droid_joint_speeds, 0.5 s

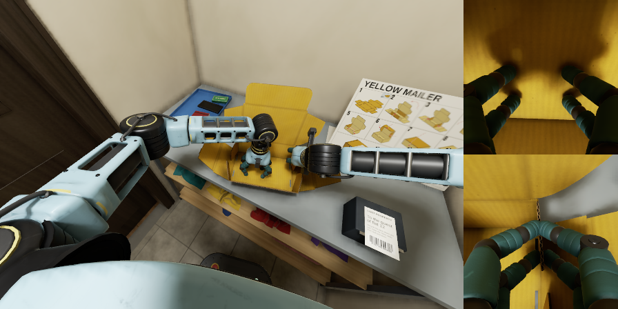R joints 107 41 -125 119 -136 59 5, 528 -141 895, 64 2 -77, 4 -100 1, 0, tips 19 -5 129, 19 4 129, -19 7 130, -19 -5 130. L joints 77 15 -91 84 -102 85 -16, 466 6 837, 0 0 -100, 7 -100 0, 45, tips 18 29 131, 19 -33 131, -19 -31 131, -19 33 131. Torso joints 666. Base. Head 14 52. Camera 123 17 1360, 60 14 -79, 23 -97 0

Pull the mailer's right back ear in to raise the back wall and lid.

[-0.01, 0.01, 0.00, 0.01, -0.03, 0.00, 0.01, 1.00, 0.000, 0.000, 0.000, 0.000, 0.000, 0.000, 0.000, 0.000, 0.000, 0.000, 0.000, 0.000, 0.00, 0.00, 0.00, 0.00, 0.00, 0.00, 0.00, 0.59, 0.001, 0.005, 0.000, 0.000, 0.004, -0.002, 0.000, 0.000, 0.000, 0.000, -0.003, 0.001, 0.000, 0.000, 0.000, 0.000, 0.00, 0.00]
